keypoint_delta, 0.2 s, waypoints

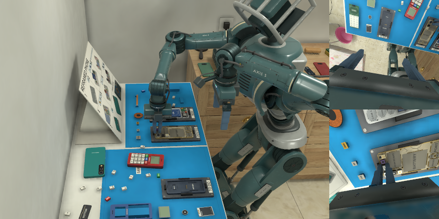R -2 1005 1289, 0 100 0, 100 0 8, 9. L 197 712 1001, 0 100 0, -8 0 100, 110. Base. Camera 1032, 2 57 82, 100 -3 0

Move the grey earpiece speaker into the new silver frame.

R500498500504500500496500500 B500500500
